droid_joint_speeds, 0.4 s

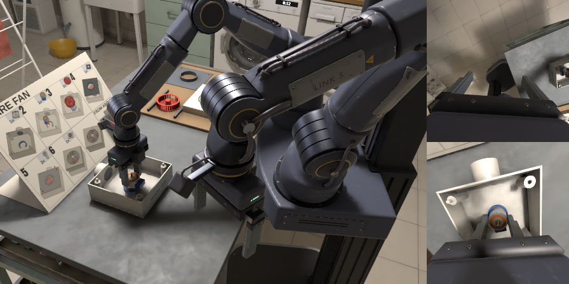R joints -32 72 -11 72 -10 45 61, 521 50 47, 1 0 -100, -43 -90 0, 43. L joints 13 -14 -18 113 -23 70 19, 251 424 321, 0 0 -100, 70 -71 0, 110. Torso joints 584. Base. Camera 249 834 805, 4 -79 -61, -100 -9 4

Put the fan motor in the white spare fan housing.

[0.02, 0.07, 0.00, -0.02, 0.00, -0.05, 0.00, 0.70, 0.00, 0.00, 0.00, 0.00, 0.00, 0.00, 0.00, 0.00, 0.000, 0.000, 0.000, 0.000]
